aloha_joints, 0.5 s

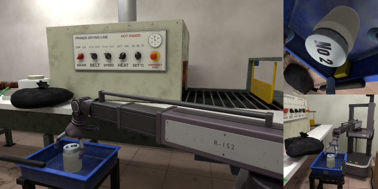R joints 3 146 132 -1 -64 -119, 877 -55 128, 44 -3 -90, -39 89 -22, 124, tips 0 -70 147, 61 35 146, -60 35 147. Torso joints 370. Camera 79 481 540, 57 -80 -17, -81 -58 -1
[0.060, 0.146, 0.132, -0.010, -1.114, -2.084, 0.87, 0.000, -0.070, 0.147, 0.061, 0.035, 0.146, -0.060, 0.035, 0.147, 0.370]

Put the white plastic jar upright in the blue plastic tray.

[0.055, 0.147, 0.133, -0.016, -1.117, -2.079, 0.87, 0.000, -0.070, 0.147, 0.061, 0.034, 0.147, -0.060, 0.035, 0.147, 0.428]
